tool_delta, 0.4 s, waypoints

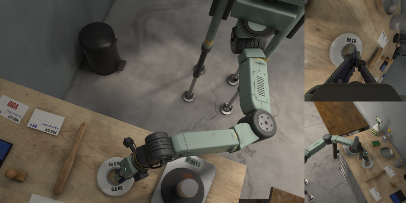R -117 903 70, -53 81 -24, -74 -59 -33, 0. Camera 1883, -1 94 35, 100 1 0

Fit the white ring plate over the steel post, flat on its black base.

R504503507498501498501
